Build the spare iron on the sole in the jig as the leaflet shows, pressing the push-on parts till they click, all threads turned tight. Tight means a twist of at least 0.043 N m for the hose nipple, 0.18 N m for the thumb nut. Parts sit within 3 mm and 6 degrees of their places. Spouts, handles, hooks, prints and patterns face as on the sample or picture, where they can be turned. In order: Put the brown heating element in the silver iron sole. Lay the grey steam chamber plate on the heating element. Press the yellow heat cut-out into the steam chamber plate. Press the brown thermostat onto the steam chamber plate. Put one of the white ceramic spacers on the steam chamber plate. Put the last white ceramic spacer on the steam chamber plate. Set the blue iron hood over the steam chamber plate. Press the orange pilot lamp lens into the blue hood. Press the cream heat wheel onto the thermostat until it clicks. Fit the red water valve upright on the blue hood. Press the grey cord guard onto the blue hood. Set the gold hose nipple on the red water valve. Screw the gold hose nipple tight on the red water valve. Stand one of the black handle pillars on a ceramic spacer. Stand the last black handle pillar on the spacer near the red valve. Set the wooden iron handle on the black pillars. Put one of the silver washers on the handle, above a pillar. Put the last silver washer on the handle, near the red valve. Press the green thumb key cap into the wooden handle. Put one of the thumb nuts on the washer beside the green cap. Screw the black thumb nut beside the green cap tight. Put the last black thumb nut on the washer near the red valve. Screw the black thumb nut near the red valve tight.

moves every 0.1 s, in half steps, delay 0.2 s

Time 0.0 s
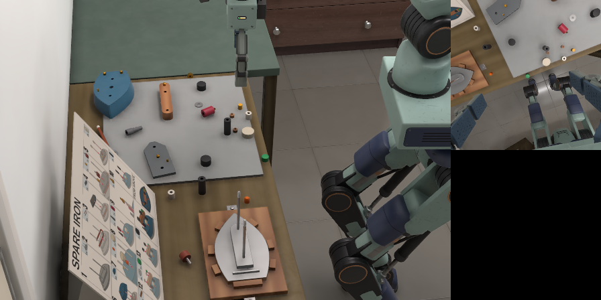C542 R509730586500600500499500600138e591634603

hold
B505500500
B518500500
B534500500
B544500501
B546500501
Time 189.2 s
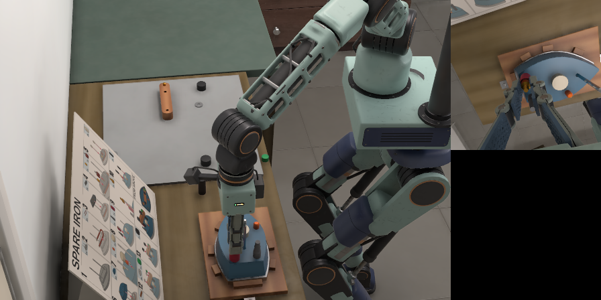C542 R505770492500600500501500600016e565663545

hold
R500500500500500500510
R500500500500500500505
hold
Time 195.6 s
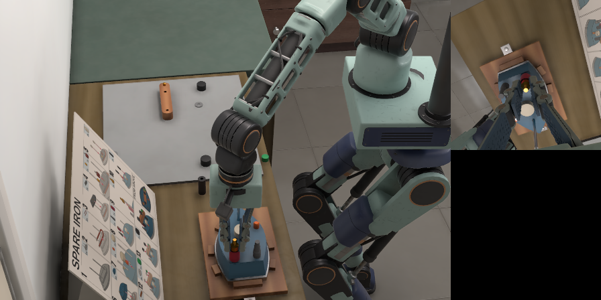C542 R505770492500600500401500517015e557661551

R502500500500596500500
R502500500500598500500
R500500500502598500500
R500500500502600500500e526510477
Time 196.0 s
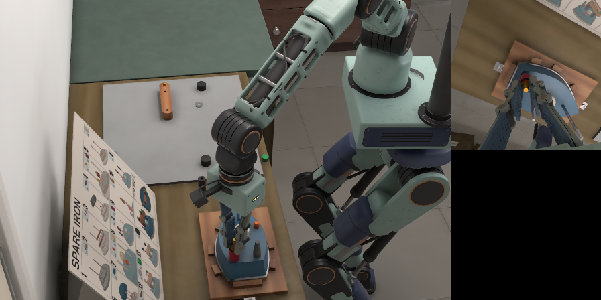C542 R505770492500600500438500578015e561661548

R500500500500598502500
R500500500500574502500
R500500500500536500500
hold
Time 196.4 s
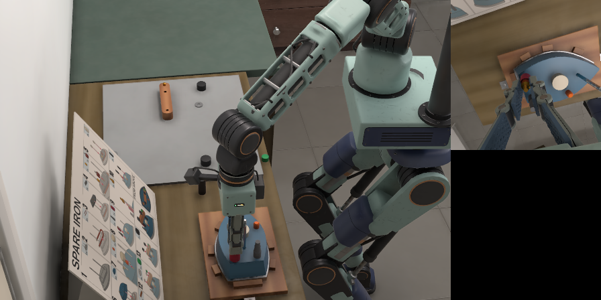C542 R505770492499600501501499600015e566663544

hold
R500500500500500500510
R500500500500500500506
hold
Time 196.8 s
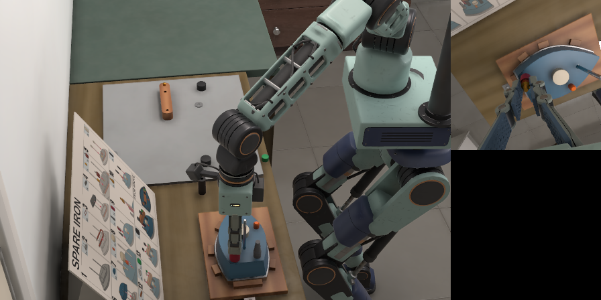C542 R505770492500600501505499600018e566663544

hold
R500500500500494500500
R500500500500460500500
R500500500500422500500
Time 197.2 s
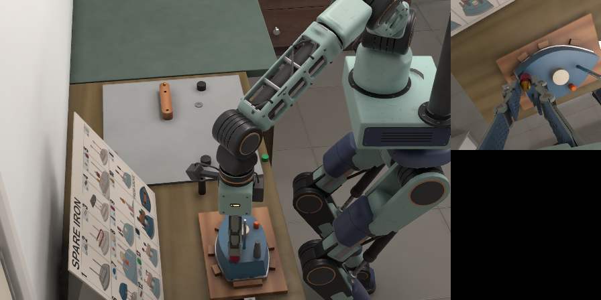C542 R505770492500600501503499600022e566663544

R498500500500406500500
R500500500500402500500
R500498500500402500500e483496516
R500500500500402500500
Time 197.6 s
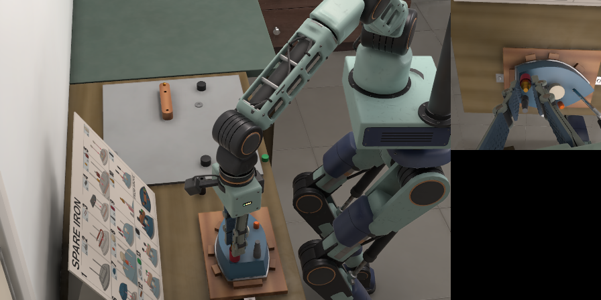C542 R505770492499600501442499582022e561662548

R500500500500402498500
R500500500500400498500
R500500500500402500500
R500500500500410500500
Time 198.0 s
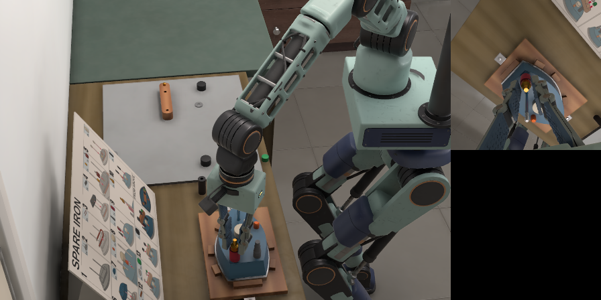C542 R505770492500600500402500521022e557661551

R500500500500442500500
hold
hold
R500500500500500500487
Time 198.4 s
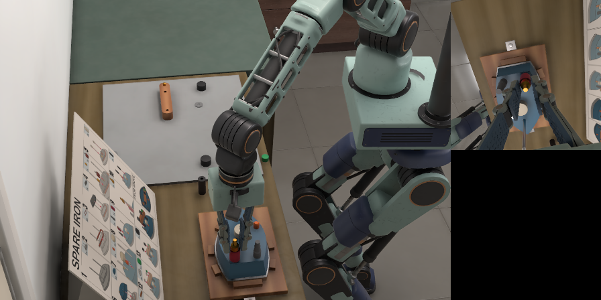C542 R505770492500600500403500478022e554661554

hold
hold
hold
hold
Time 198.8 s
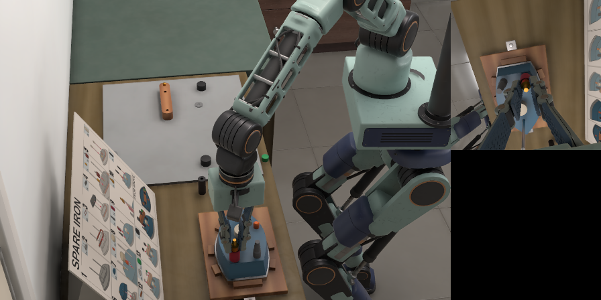C542 R505770492499600500403500478016e554661554

R498502500502502496500
R496506498503508492500
R498508498503546494500e500514484
R500508500504588500500e518506480
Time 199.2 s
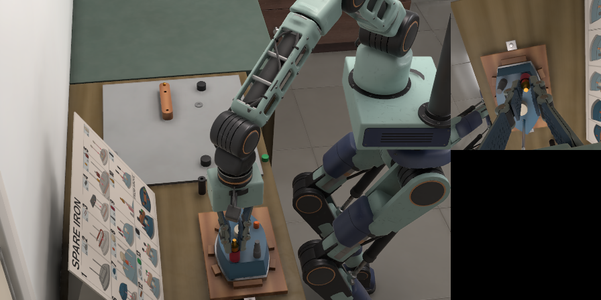C542 R505770492503600502402503480016e552663553

R500508500504608502500e524504480
R500508500504608502500e524506480
R500510500504602502500
R500510500504596502500
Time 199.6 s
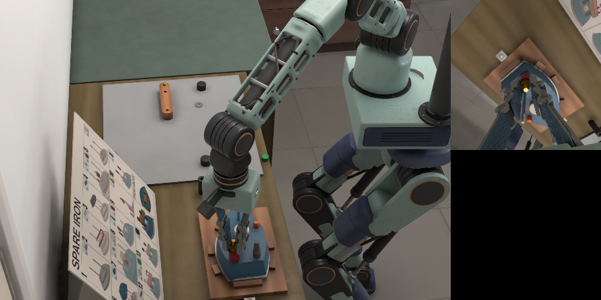C542 R505770492504600502413502549016e556664549

R500510500504594502500
R500510500504592502500
R500510500504590502500
R500510502504586500500
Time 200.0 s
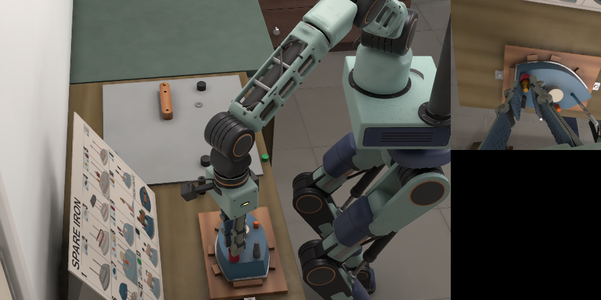C542 R505771492503600502465500593016e560665546

R500510502502554500500
hold
R502510500
hold
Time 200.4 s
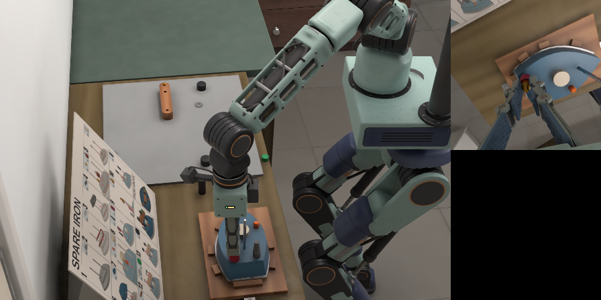C542 R504771492504600501504499600015e562666544

R502508500
R500504500
R500500500500502500510
R502500500500502500506
R502500500
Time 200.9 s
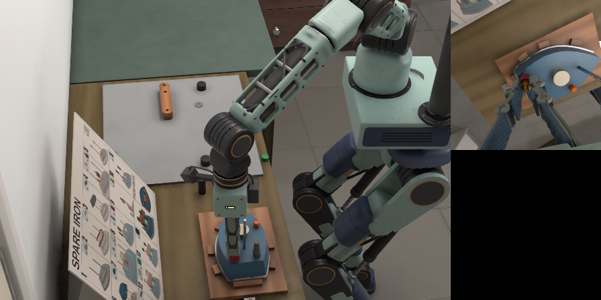C542 R504771492504600502504498600015e562666544

hold
R500498500
R500488500
R500474500
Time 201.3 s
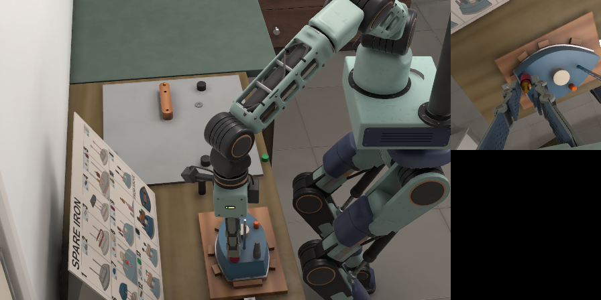C542 R505770492504600501505498600021e562665544

R500452500e511486507
R498436502e513482511
R497434508
R494444521500498500511
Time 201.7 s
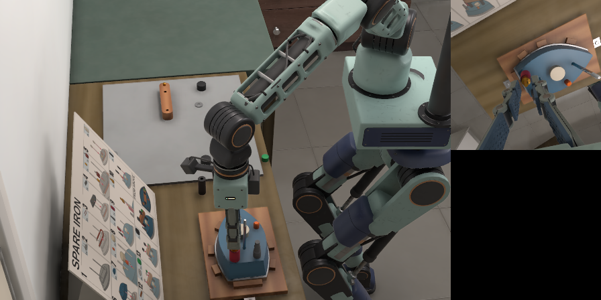C542 R505761492504600501505499600021e564662546

R488474541
R482504564
R476526583500498502500
R473536591
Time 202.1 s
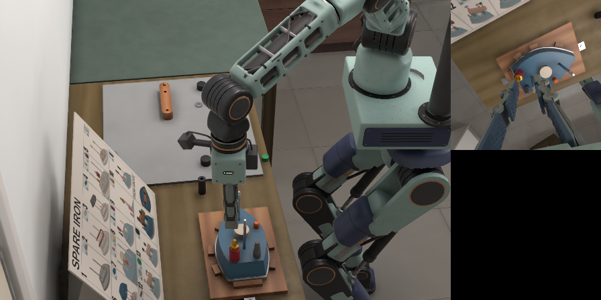C542 R502755501504600501504499600032e565657551

R473538593500498502500
R473540593500498502500
R475540593500498502500
R473540593500496502500
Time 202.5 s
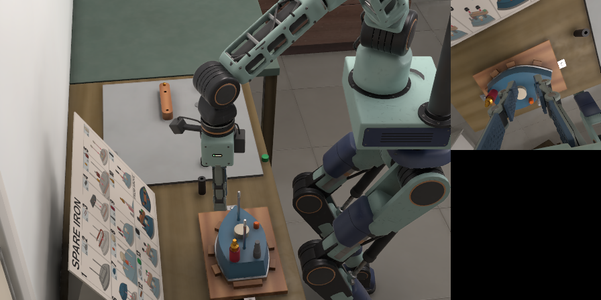C542 R497763521502600501502499600032e562652559

R473540593e480496518
R473540593500498502500
R476538587
R478534583500498502500
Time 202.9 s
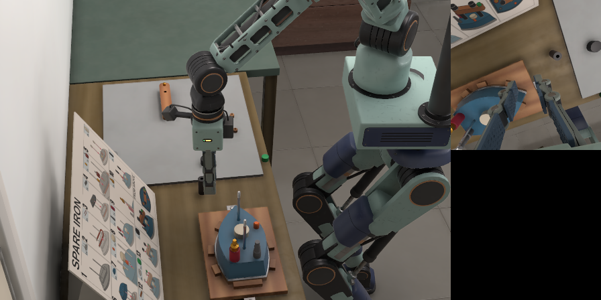C542 R491772541501600500500500600032e557650564

R484526562
R490516539
R494508517
hold
